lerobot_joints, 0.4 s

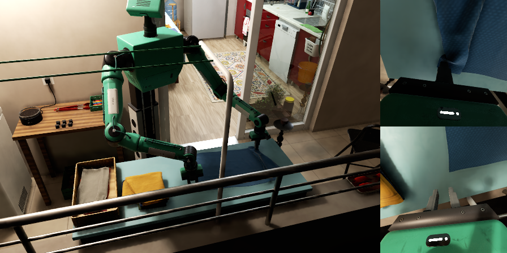R joints 52 26 -76 76 56 -72 -104, 637 -138 883, 10 6 -99, 44 89 9, 26. L joints 18 29 -13 71 31 -86 -22, 565 444 817, -1 1 -100, -41 -91 -1, 0. Torso joints 843. Base. Camera 1461 -797 2013, -65 50 -58, 61 80 1
{"right_j1.pos": 51.8, "right_j2.pos": 26.2, "right_j3.pos": -76.0, "right_j4.pos": 75.7, "right_j5.pos": 55.5, "right_j6.pos": -71.6, "right_j7.pos": -104.1, "right_grip.pos": 24, "left_j1.pos": 17.8, "left_j2.pos": 29.5, "left_j3.pos": -13.2, "left_j4.pos": 71.5, "left_j5.pos": 31.2, "left_j6.pos": -85.6, "left_j7.pos": -22.2, "left_grip.pos": 0, "t1.pos": 842.6, "forward.pos": 0.0, "left.pos": 0.0, "turn_left.pos": 0.0}

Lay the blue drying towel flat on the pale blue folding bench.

{"right_j1.pos": 51.8, "right_j2.pos": 26.2, "right_j3.pos": -76.0, "right_j4.pos": 75.7, "right_j5.pos": 55.5, "right_j6.pos": -71.6, "right_j7.pos": -104.1, "right_grip.pos": 24, "left_j1.pos": 17.8, "left_j2.pos": 29.4, "left_j3.pos": -13.3, "left_j4.pos": 71.1, "left_j5.pos": 31.2, "left_j6.pos": -85.3, "left_j7.pos": -22.3, "left_grip.pos": 0, "t1.pos": 842.6, "forward.pos": 0.0, "left.pos": 0.0, "turn_left.pos": 0.0}
